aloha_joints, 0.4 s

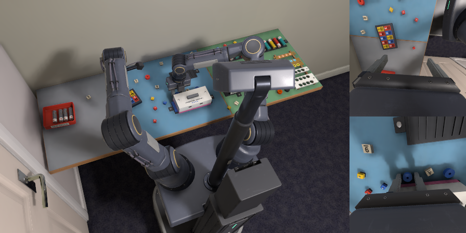R joints 7 59 51 96 -63 73 -108, 447 -12 17, 0 0 -100, -2 -100 0, 36. L joints -10 1 -4 100 -20 82 -81, 371 266 230, 0 0 -100, -100 0 0, 110. Torso joints 429. Base. Camera -326 335 1202, 47 -21 -86, -35 -94 4
[-0.182, 0.012, -0.077, 1.745, -0.347, 1.429, -1.406, 1.00, 0.113, 1.023, 0.893, 1.678, -1.107, 1.270, -1.889, 0.32, 0.429, 0.000, 0.000, 0.000]

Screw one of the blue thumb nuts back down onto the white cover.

[-0.182, 0.012, -0.077, 1.745, -0.347, 1.429, -1.407, 1.00, 0.114, 1.028, 0.888, 1.680, -1.110, 1.265, -1.888, 0.10, 0.429, 0.000, 0.000, 0.000]
